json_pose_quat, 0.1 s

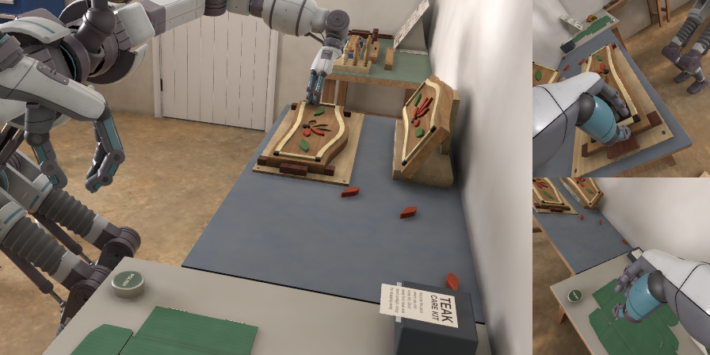R 401 -640 273, -1 1 -100, 94 35 0, 23, tips 21 36 154, 34 79 155, 9 80 155. L 694 491 60, -8 1 -100, 8 100 0, 21, tips 21 -37 154, 34 -78 155, 9 -78 154. Camera 721 -1272 609, -9 89 -44, 99 12 6
{"right": {"position": [0.401, -0.640, 0.273], "rotation": [0.004, -0.571, -0.821, -0.001], "gripper": 0.023, "thumb": [0.021, 0.036, 0.154], "index": [0.034, 0.079, 0.155], "middle": [0.009, 0.080, 0.155]}, "left": {"position": [0.694, 0.491, 0.060], "rotation": [0.042, -0.039, -0.998, -0.003], "gripper": 0.021, "thumb": [0.021, -0.037, 0.154], "index": [0.034, -0.078, 0.155], "middle": [0.009, -0.078, 0.154]}}

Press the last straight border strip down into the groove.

{"left": {"position": [0.694, 0.490, 0.068], "rotation": [0.037, -0.039, -0.999, -0.002], "gripper": 0.019, "thumb": [0.021, -0.037, 0.153], "index": [0.034, -0.077, 0.154], "middle": [0.009, -0.077, 0.154]}}
